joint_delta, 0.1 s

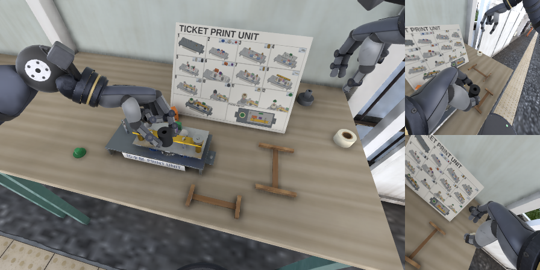R joints 115 70 -86 121 81 -88 55, 489 -290 1135, -1 0 -100, 100 -8 -1, 36, tips 15 21 125, 23 72 125, 6 73 125, -10 40 66, -21 39 59. L joints 70 59 -60 122 116 -58 25, 391 78 1067, -51 -49 -70, -70 72 1, 12, tips 15 -28 124, 15 -64 125, 7 -45 62, -10 -43 56, -22 -42 51. Torso joints 667. Base. Head 0 50. Camera 141 3 1374, 63 0 -77, 0 -100 0

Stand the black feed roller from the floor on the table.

R499498500498499500501501t500499500m500500500r500500500l500500500 L499500500497502499497488t502480493i503519493m500500500r500500500l500500500 B501500531
